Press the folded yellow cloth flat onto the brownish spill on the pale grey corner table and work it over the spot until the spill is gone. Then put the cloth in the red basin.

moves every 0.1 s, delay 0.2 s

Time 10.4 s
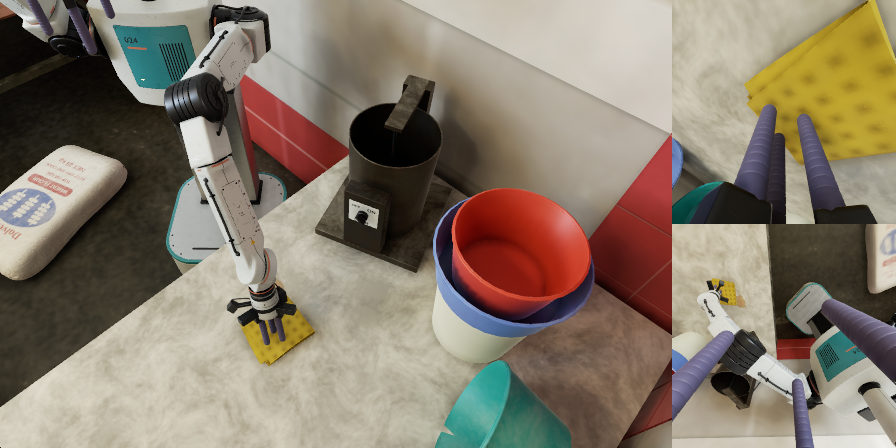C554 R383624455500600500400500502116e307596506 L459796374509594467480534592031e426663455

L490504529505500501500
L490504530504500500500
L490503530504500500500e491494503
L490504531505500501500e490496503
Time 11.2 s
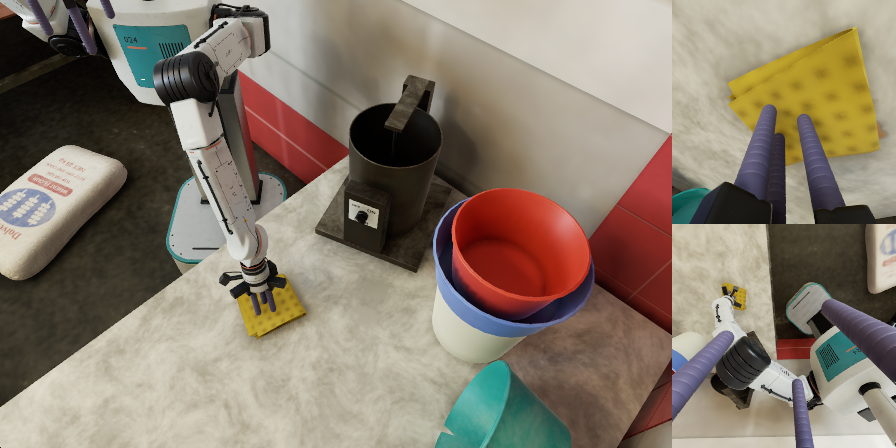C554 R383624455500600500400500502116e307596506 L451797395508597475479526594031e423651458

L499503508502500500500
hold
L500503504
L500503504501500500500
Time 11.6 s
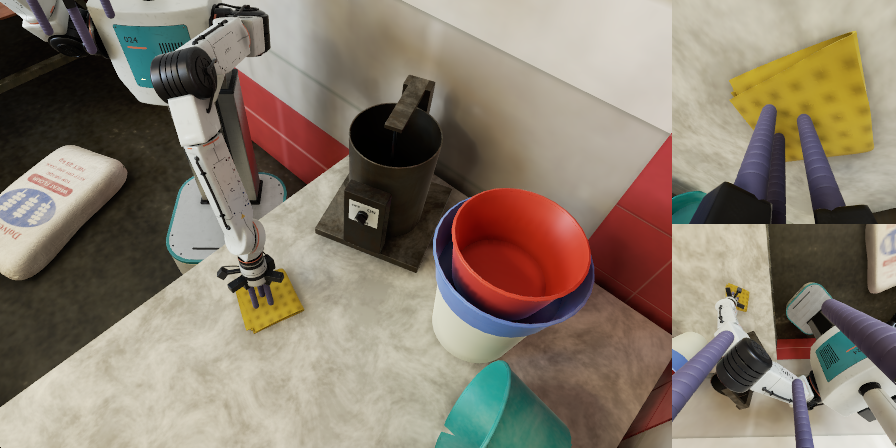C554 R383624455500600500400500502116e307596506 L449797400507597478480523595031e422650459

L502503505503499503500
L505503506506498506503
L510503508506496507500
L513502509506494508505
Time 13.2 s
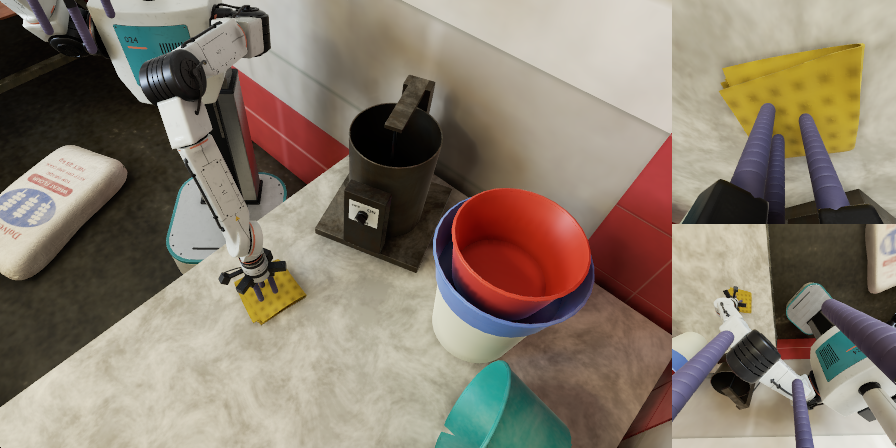C554 R383624455500600500400500502116e307596506 L450797408510599494447510584035e415652460

L481504505500494507500e519495496
L487503504500494508500e528495494
L496502504500494508500e533496494
L503502505500494509500e536498494
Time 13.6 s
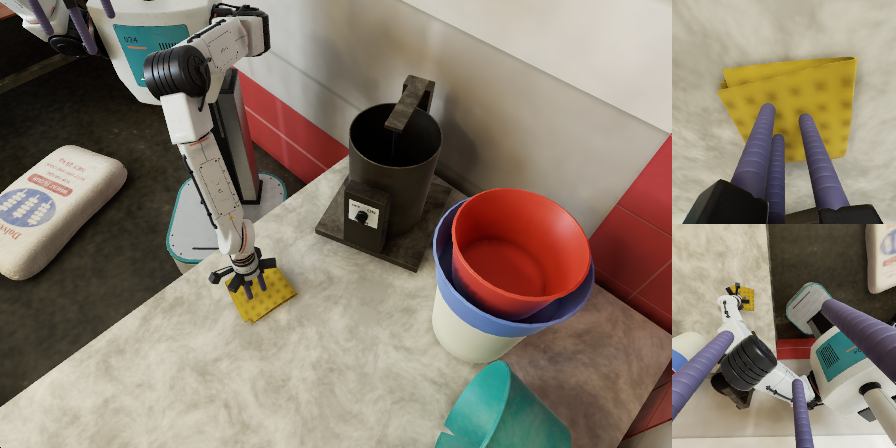C554 R383624455500600500400500502116e307596506 L442797410505600494440507580035e419649460

R499499501 L511502507500494508500e537499495
L517502509500494506500
L522503510500494503500
L524503510501494501500
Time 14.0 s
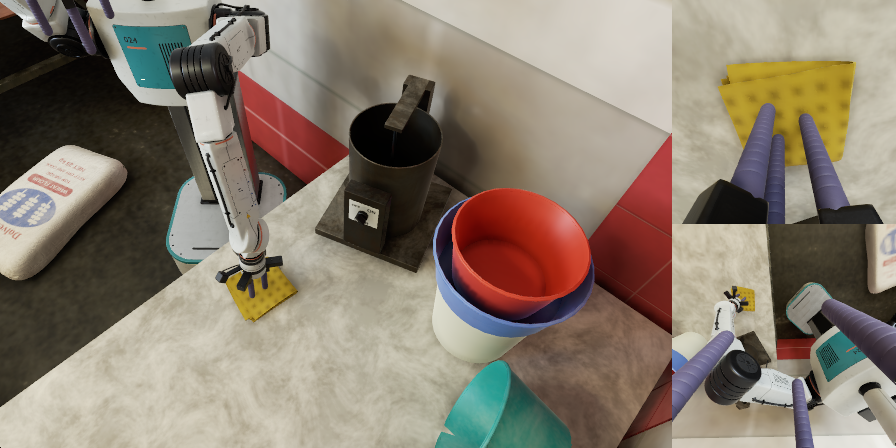C554 R383624455500600500400500502116e307596506 L443797411493600494433500574035e433646458

L524503510501494499500
L521503507500494496500
L517503506501494493500
L512503505501495491500
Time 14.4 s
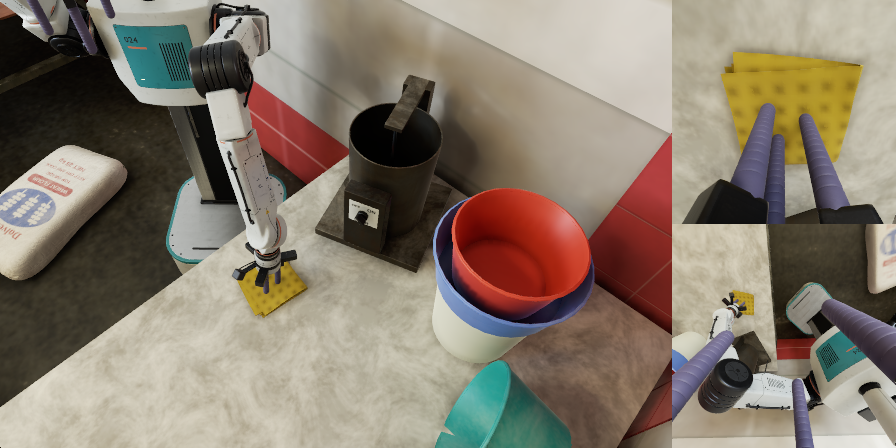C554 R383624455500600500400500501116e307596506 L453797415492600495425497566035e442645458

L504503505500497491500
L496502505500499491500
L489502507501500492500
L483502508501500495500
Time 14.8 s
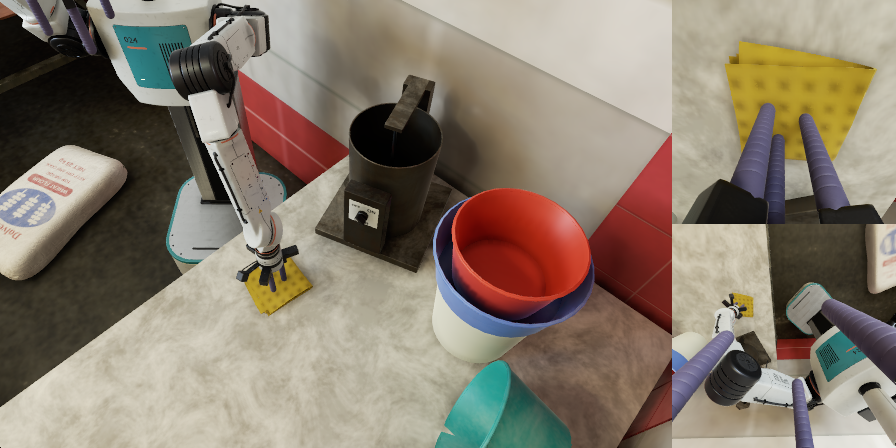C554 R383624455500600500400500502116e307596506 L457797416504600496421506561035e433646458

L480502509500500499500e486501503
R500500501 L480503509500500503500e502498500
L485504507501500506500e515498497
L488503506501501508500
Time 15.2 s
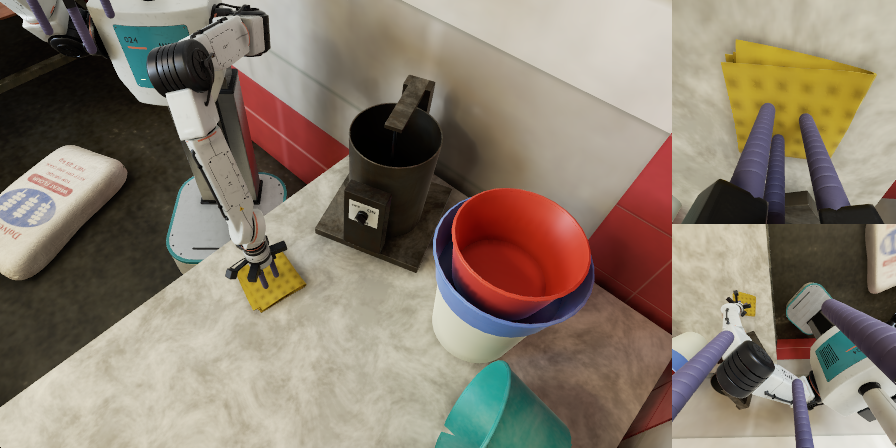C554 R383624455500600500400500502116e307596506 L450797419509600496421509561035e421646460

L492503504500501505500
R500499501 L495503503500500502500
hold
hold
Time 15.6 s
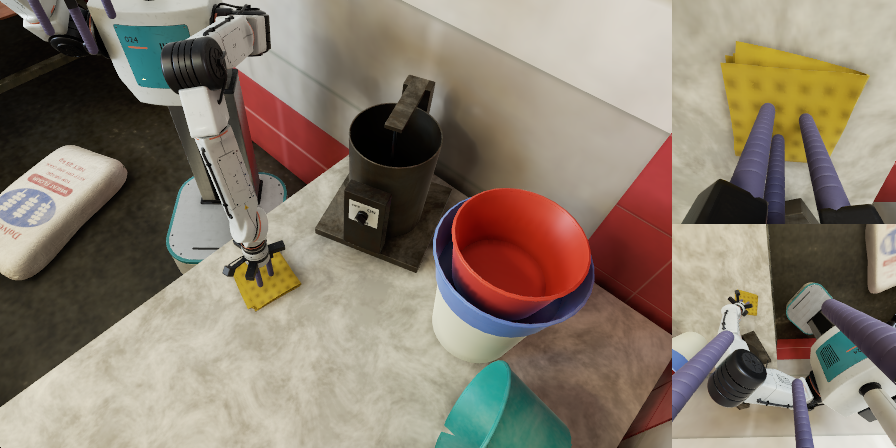C554 R384625455500600500400500502116e307596506 L447797421501600497421503561036e428644460

hold
hold
L498492500499500501503
L501483496499502500525
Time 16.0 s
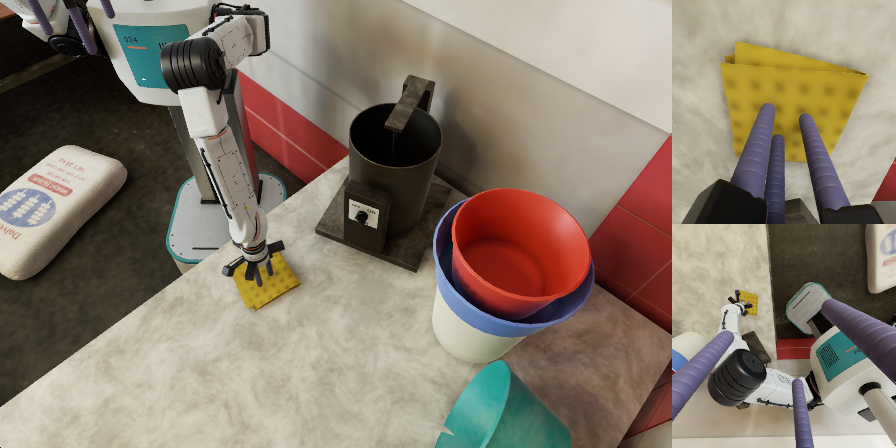C554 R383624455500600500400500502116e307596506 L447797421501600497421502561036e428644460

R499499502 L511481482499506499500
L521485469499511499531
L527492462499514498500
L528498459499516498532
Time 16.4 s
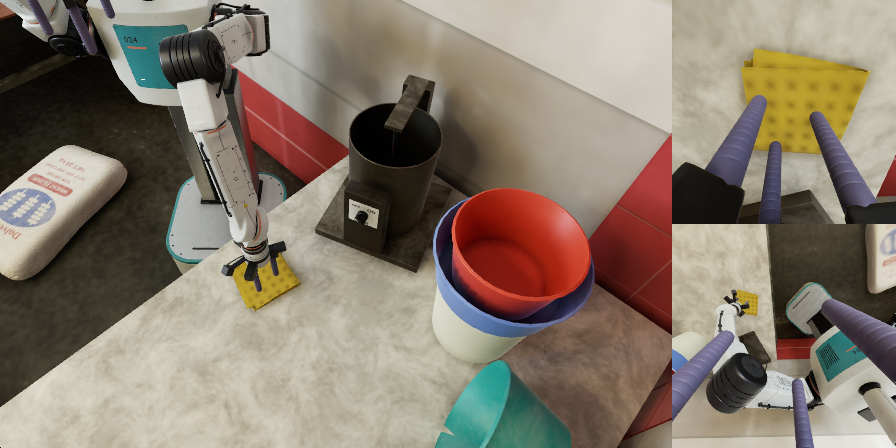C554 R383624455500600500400500502116e307596506 L449792415501600496425503567066e429641461

L528502459499515498500e515526489
L525504463498513498510
L515513477498509498500
L506521492499504499500
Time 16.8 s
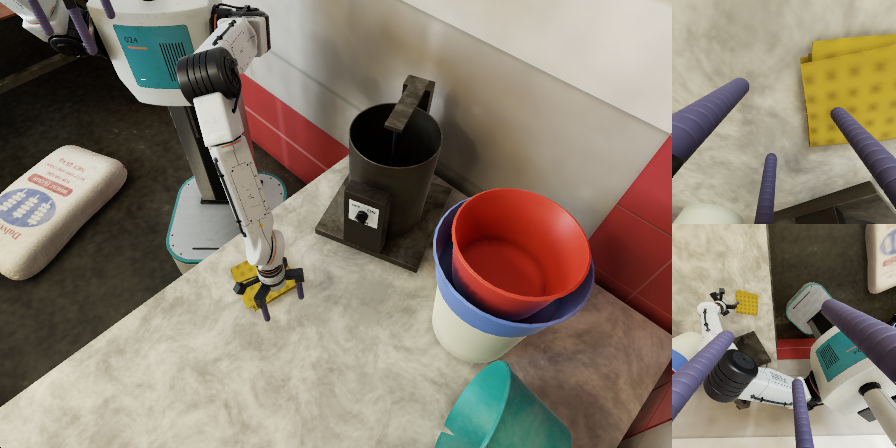C554 R383624455500600500400500502116e307596506 L462792397503600495443506582112e436649457

L498520504
L493513511
L490506520499498500500
L488501527499495500500
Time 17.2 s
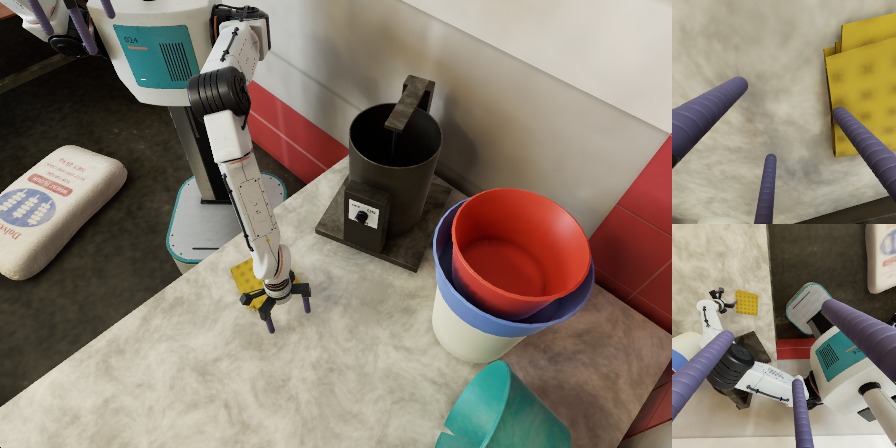C554 R383624455500600500400500502116e307596506 L464800394504600495448506585112e439658454

L487499532500494500500
L487499533500494500500
L486499532500493500500e487490504
L485499531500493500500e486492504
